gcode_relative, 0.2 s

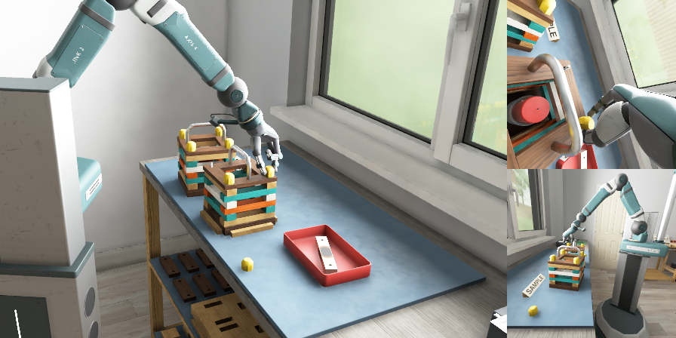R 273 -506 175, -30 -19 -94, 77 -62 -12, 17, tips 15 24 125, 15 69 126, 7 43 74. Base. Camera -1036 -507 714, 92 3 -38, 4 -100 3

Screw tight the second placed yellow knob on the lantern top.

G91 G1 X-0.3 Y-0.6 Z-0.6 A5.2 B-4.6 C-10.7 S11.5
M100 (thumb) 0.0 -4.2 0.1
M100 (index) 0.0 -2.0 0.1
